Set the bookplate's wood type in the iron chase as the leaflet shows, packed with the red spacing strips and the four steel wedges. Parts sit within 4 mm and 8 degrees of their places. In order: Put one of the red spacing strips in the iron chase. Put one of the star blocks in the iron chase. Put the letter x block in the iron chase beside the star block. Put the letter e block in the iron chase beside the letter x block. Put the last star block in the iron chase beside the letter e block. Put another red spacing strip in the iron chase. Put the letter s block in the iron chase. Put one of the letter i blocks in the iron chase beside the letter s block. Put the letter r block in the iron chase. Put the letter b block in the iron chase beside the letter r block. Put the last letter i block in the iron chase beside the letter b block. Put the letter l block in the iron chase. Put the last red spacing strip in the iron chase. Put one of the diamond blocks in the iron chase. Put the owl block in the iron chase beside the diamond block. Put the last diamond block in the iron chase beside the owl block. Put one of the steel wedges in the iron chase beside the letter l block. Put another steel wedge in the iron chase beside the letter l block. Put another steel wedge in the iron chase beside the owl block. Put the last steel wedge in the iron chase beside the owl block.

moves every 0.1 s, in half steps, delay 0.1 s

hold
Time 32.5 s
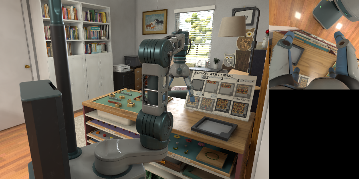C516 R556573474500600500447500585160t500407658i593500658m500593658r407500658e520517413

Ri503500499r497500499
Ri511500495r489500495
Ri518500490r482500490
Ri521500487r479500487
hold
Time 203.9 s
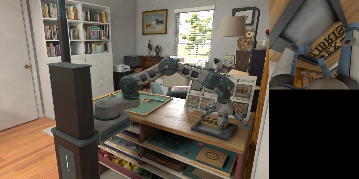C516 R626621490522594525562466571041t500470658i624500639m500530657r376500638e549539495

R496462500
R492444506498500502500
R479438515494498504500t500506500m500495500
R456452534488498507500m500490500e461466556
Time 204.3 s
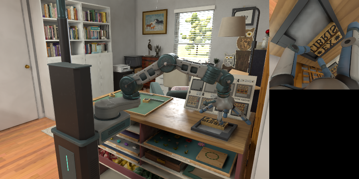C516 R624612490521595524562468572041t500470658i624500639m500530657r376500638e547535495

R433474550481500511500t500506500m500495500e447470585
R410490569477500515500t500506500m500495500
R394496578475498515500t500503499m500496499
R381500584475498515500t500509496i498500502m500486494r504500504
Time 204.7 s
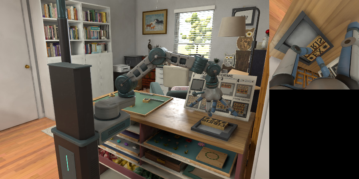C516 R609607501514598512563482575025t500478658i624500639m500522657r376500638e536528511

R377500586477498515500t500504498i500500499m500496498r500500501
R375500587481498513500t500508497i498500502m500490495r504500504
R375500587485498509500t500498501i501500499m500502501r499500499
R375500585t500502499i498500502m500494498r501500501
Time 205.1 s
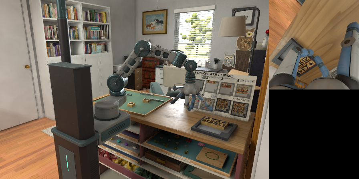C516 R583607519507600499563497578008t500486654i623500640m500513653r379500641e515519531

R375500583496498504500t500494503i502500498m500508504r497500497
R375500583m500507504
R375502585500498504500i502500498
R377502586500496502500
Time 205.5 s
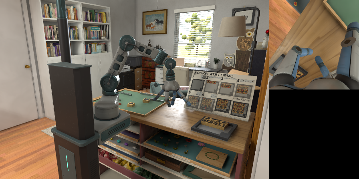C516 R557607537506600496562499579019t500480657i624500638m500518656r376500639e491511541

R377500586
R375500585500498502500
R377500586
R377500586500496502500
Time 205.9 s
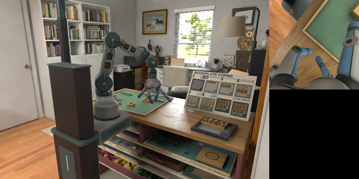C516 R530607555506600496560499580021t500480657i624500638m500520657r376500638e468506544

R377500584
R377500584
R379500584502498502500
R379502586502496504500
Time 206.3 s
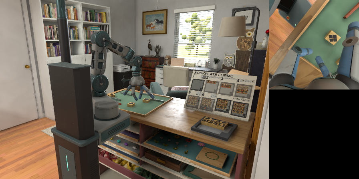C516 R504607572506600496559500581021t500480657i624500638m500520657r376500638e450505542

R379506586
R381514584500496502500e467508510
R386522580e471510522
R400528567
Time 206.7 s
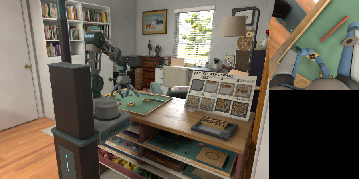C516 R479609590505600495557501582021t500480657i624500638m500520657r376500638e441505542

R423530556502498500500
R450526539
R469518524
R485508511502498502500
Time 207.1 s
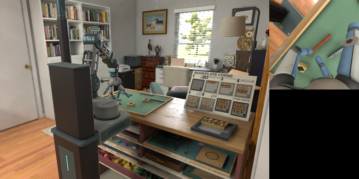C516 R463615600506600496557500582021t500480657i624500638m500520657r376500638e438507548

hold
R502500500
hold
hold
